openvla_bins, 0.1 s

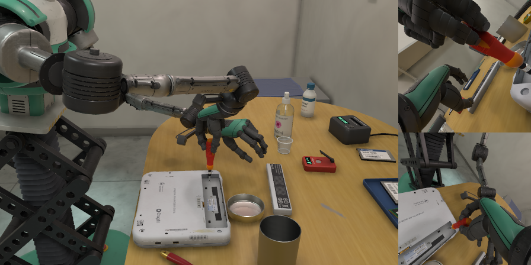R 26 36 963, 0 90 43, -54 -36 76, 13, tips 11 32 123, 24 56 124, 9 64 125, -10 43 56, -22 42 51. L 154 63 1031, 69 72 7, -47 36 81, 44, tips 15 -17 124, 23 -76 125, 6 -76 125, -10 -40 66, -22 -39 59. Camera 574, 0 -90 -43

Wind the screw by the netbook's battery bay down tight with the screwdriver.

128 128 128 127 164 145 1 129 129 128 128 128 128 128 128 128 128 128 128 128 128 128 128 128 128 128 128 128 117 128 128 128 128 128 128 128 128 128 128 128 128 128 128 128
